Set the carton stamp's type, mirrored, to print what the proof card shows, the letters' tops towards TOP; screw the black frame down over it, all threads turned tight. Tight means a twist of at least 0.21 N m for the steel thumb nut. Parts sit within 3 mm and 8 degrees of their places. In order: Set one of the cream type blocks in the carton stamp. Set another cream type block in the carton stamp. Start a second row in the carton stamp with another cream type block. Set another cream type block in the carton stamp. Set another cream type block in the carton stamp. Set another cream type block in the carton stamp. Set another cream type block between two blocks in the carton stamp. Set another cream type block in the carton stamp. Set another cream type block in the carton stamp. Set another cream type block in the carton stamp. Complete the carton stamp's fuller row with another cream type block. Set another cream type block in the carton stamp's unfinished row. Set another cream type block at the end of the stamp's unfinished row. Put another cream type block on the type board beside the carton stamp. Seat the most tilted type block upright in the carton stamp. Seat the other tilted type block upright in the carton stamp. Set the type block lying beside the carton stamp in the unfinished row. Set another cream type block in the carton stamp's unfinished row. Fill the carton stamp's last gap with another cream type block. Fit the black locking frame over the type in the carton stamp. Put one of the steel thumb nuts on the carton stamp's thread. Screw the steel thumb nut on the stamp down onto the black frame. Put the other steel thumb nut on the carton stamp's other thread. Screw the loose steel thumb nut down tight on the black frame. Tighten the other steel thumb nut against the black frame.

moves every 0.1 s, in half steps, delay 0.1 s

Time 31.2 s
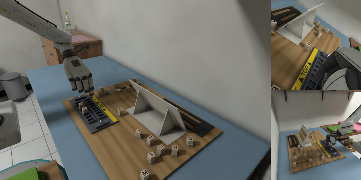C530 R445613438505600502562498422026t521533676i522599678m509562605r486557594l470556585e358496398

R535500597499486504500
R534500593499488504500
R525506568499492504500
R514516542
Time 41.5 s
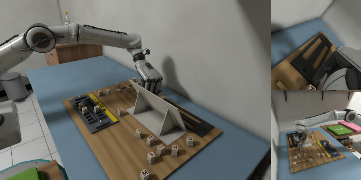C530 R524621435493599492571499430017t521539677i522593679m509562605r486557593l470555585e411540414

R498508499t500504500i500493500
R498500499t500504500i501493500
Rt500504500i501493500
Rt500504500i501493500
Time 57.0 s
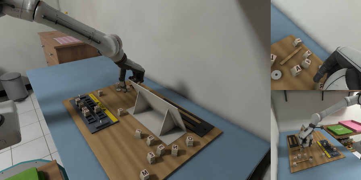C530 R502614447498600498567503574025t521534676i521599678m509562605r486558594l470556584e395513394

R537518493503490497500
R513512494
R503504497
hold
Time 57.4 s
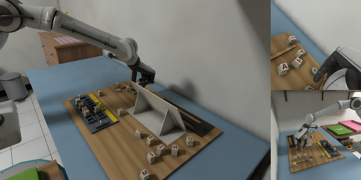C530 R510617447498600499562502578025t521534676i521599678m509562605r486558594l470556584e400517394

R498498499501500498500
hold
R498500499t500504500i500496500
R498510499t500506500i500493500
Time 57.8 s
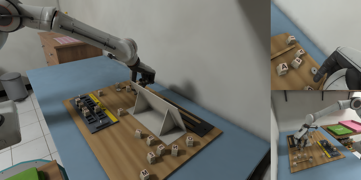C530 R510617447499600499562501578025t521534676i521599678m509562605r486558594l470556584e400517394

R498522499
R498528499t500504500i500493499
R498524499t500504500i500493499
R498510499i500494500
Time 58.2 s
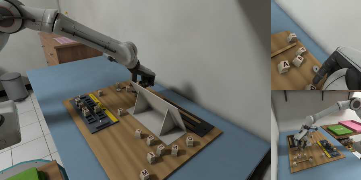C530 R510622447499600499562501578015t521540677i522591678m509562605r486558594l470556584e402519394

Rt500504500i500496500
Rt500504500i501496500
R498498499t500504500i501495500
Rt500504500
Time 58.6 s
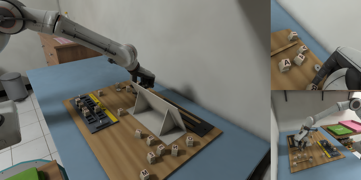C530 R510622447499600499562501578008t521545677i522585678m509562605r486558594l470556584e402519394

Rt500502499i500498499
R498494499t501507498i501494497m500500497r500500497l500500498
R498486499t501512496i501489496m500499495r500500496l501500496
R498466499m500500495r500500496
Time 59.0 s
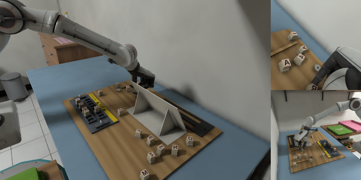C530 R510622447499600499562501578006t522546676i523584678m509562604r486558592l470556583e401518394

R494448498m500500495r500500496l501501496
R472442493500502500500m500500495r500500496l501501496
R445448487500504500500i502489496r500501496
R412466478500506500500m500500496r500501496l500501497
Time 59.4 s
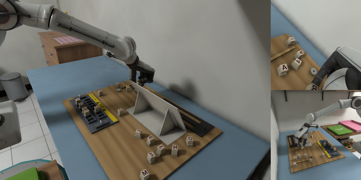C530 R506612446500600500563501578005t522547676i522584678m509562597r486557587l470557578e393511392

R388486469500510500500m500500496r500501496l500501497
R377498462499512502500
R379500457499512502500m500500496r500501496l500501497
R382502449499514504500
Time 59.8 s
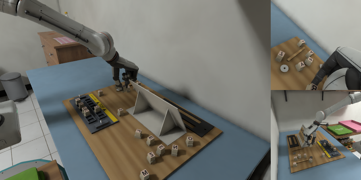C530 R482609439501600500569499572005t522546676i523583677m509562593r486558583l470558575e370497387

R383500441499514504500m500501497r499502498l500501498
R394500437499514504500
R403502434499516504500m500502498r499502499
R432508448497512503500
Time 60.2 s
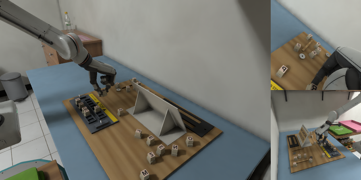C530 R458609426501600501577499564006t522546676i523584677m509563590r486560580l469559573e347492380

R462514466497508503500
R485512483
R496506494
hold
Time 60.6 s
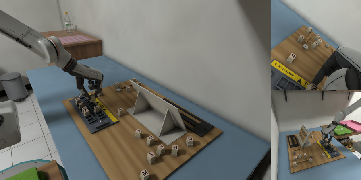C530 R451611420501600500580500560006t522546676i523584677m509564589r485561580l469559572e342492379

R500500500499500502500
hold
R500502500
R501516498500502500500
